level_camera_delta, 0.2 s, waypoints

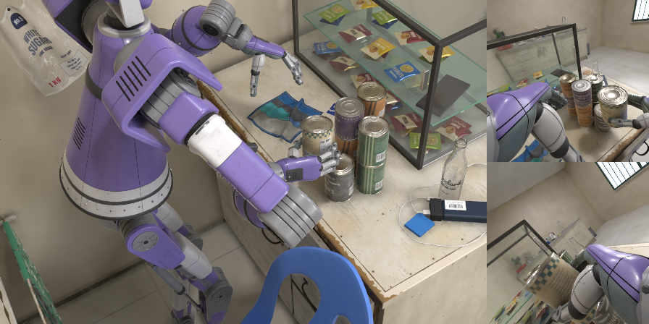R 78 1135 1083, 40 23 89, 92 -6 -40, 67, tips 14 5 125, 20 87 125, 4 88 125, -13 88 122. L -12 1047 1208, 12 93 -36, -96 1 -28, 96, tips 15 12 123, 21 -106 124, 4 -106 126, -13 -107 122. Camera 1331, -7 74 67, 100 9 0

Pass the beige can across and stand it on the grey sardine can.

R515502497506518498486t504535495i500479498m501490498r501494500 L500500500t500499501i500500501m500500500r500500500
